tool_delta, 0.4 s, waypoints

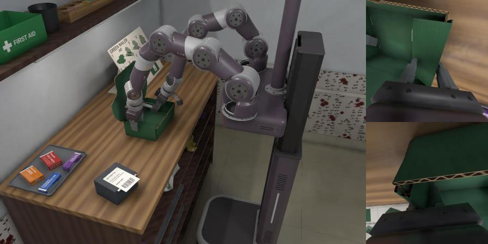R -142 884 1393, -43 87 23, -34 7 -94, 19. L -216 838 1182, -4 96 28, -34 25 -91, 50. Base. Camera 908, 0 57 82, 100 1 0

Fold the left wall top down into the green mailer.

R502500506501498500499 L505513527475476503488 B500500500
